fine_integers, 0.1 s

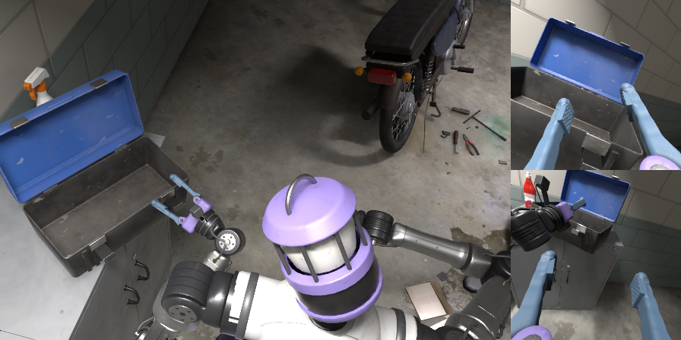R 398 84 196, 16 96 -21, 99 -16 0, 100. L 348 417 193, 38 92 14, 71 -38 60, 65. Camera -368 133 1242, 63 6 -77, 22 -97 10
39764,8439,19598,-14946,-12687,-12129,9953,34819,41668,19299,-11209,-14514,-20340,6513

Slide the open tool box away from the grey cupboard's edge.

39823,8334,19692,-14938,-12687,-12099,10000,34469,39570,17838,-12349,-13429,-19061,6513
